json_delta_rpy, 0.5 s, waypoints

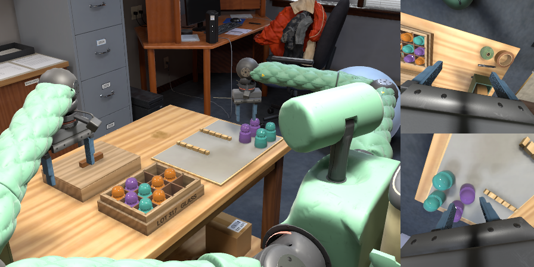R 656 -638 116, 0 0 -100, 73 68 0, 56. L 610 276 326, 0 0 -100, 0 100 0, 110. Base. Camera -214 875 883, 53 -73 -43, -81 -58 -2

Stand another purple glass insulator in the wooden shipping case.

{"right": {"position": {"x": 0.4, "y": 1.9, "z": -32.4}, "rotation": {"roll": -0.2, "pitch": 0.0, "yaw": 0.0}}, "left": {"position": {"x": 0.2, "y": 0.1, "z": -0.2}}}
